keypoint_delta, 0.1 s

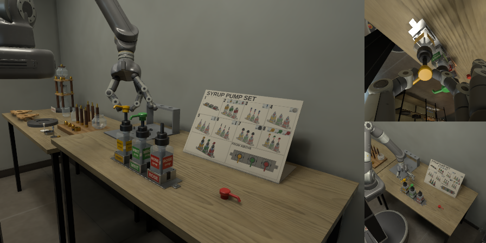R -206 163 906, 5 94 -35, 100 -3 6, 24, tips 0 -25 175, 30 106 172, 0 22 178, -30 95 176. Base. Camera 381, 1 23 97, 100 -3 0

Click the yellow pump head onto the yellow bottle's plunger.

R499496481515509534486509532t500528487i500503498m500456476r500500500 B500500500
